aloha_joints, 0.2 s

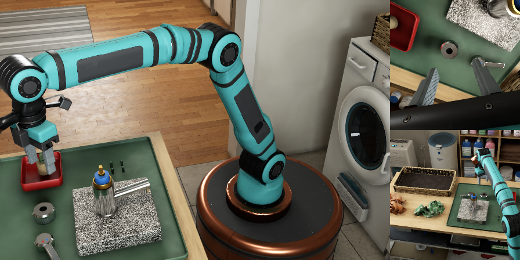R joints -6 21 65 0 94 -15, 859 86 1035, 0 0 -100, -36 93 0, 55. Camera 1025 987 1712, -46 -69 -57, -83 55 1
[-0.108, 0.368, 1.130, -0.003, 1.644, -0.257, 0.50]

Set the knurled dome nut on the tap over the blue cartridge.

[-0.089, 0.383, 1.198, 0.003, 1.556, -0.495, 0.54]
